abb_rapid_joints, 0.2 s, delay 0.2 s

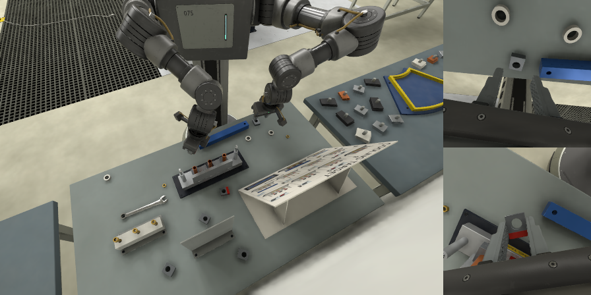R joints 109 -12 -133 71 -69 37 101, 548 -67 85, -12 -26 -96, -91 41 0, 27. L joints 105 35 -115 119 -67 22 7, 390 221 77, -33 -9 -94, 26 -97 0, 42. Torso joints 695. Base. Camera 961 40 741, -53 1 -85, 3 100 -1
T_ROB_R: MoveAbsJ [109.0,-12.3,-133.0,71.1,-68.7,36.6,101.3], vmax, fine, tool0;
T_ROB_R: g_MoveTo 27.4;
T_ROB_L: MoveAbsJ [104.7,34.5,-115.4,118.8,-67.0,22.5,7.4], vmax, fine, tool0;
T_ROB_L: g_MoveTo 42.4;
Set_torso [694.9];
Set_base [0.0,0.0,0.0];

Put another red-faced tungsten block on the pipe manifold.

T_ROB_R: MoveAbsJ [112.2,-12.1,-127.9,77.6,-67.2,24.6,67.0], vmax, fine, tool0;
T_ROB_R: g_MoveTo 0.0;
T_ROB_L: MoveAbsJ [104.7,34.5,-115.4,118.9,-67.0,22.5,7.5], vmax, fine, tool0;
